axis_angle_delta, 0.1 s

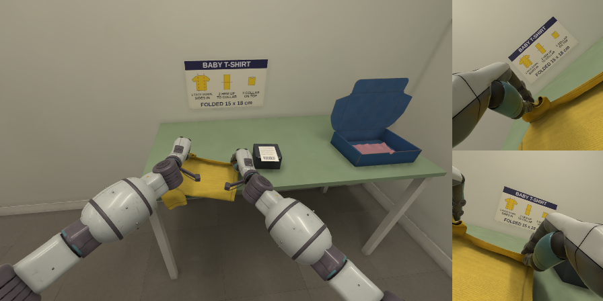R 933 -107 821, 71 22 -67, 71 -17 69, 0, tips 18 50 153, 29 63 155, 6 63 154. L 980 115 856, 71 6 -71, -70 17 -69, 0, tips 21 -55 152, 31 -68 156, 5 -60 155. Base. Head -5 35. Camera 232 -8 1381, 82 -7 -57, -9 -100 0

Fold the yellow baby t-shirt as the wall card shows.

right position: -0.4 0.1 0.0; rotation: -0.28 -0.96 0.00 2.5; thumb: 0.7 3.0 -1.4; index: 0.0 -2.3 -1.1; middle: 0.1 -1.0 -0.5
left position: -2.3 0.5 -0.7; rotation: -0.33 -0.95 0.00 2.1; gripper: 0.0; thumb: 0.5 -2.8 -1.3; index: -0.2 2.3 -1.1; middle: 0.2 1.0 -0.6
base: 0.0 0.0 0.0
